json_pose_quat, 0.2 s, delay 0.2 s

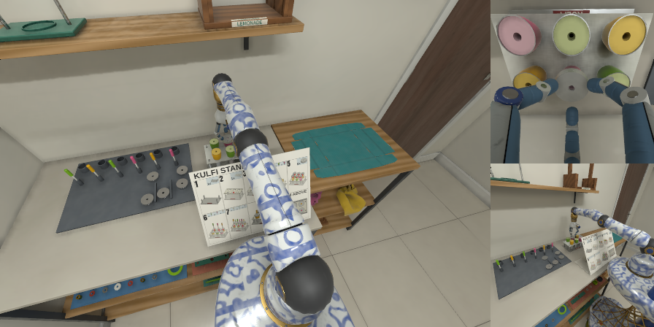R 716 52 135, 1 0 -100, 49 87 0, 43, tips 0 -29 147, 26 15 147, -25 15 146. Base. Head -14 50. Camera 15 133 764, 62 -15 -77, -23 -97 0
{"arm": {"position": [0.716, 0.052, 0.135], "rotation": [0.003, 0.256, 0.967, 0.000], "gripper": 0.043, "thumb": [0.000, -0.029, 0.147], "index": [0.026, 0.015, 0.147], "middle": [-0.025, 0.015, 0.146]}, "base": [0.000, 0.000, 0.000], "head": [-0.237, 0.878]}

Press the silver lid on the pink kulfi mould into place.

{"arm": {"position": [0.716, 0.052, 0.130], "gripper": 0.029, "thumb": [0.000, -0.021, 0.147], "index": [0.020, 0.011, 0.147], "middle": [-0.019, 0.011, 0.146]}}
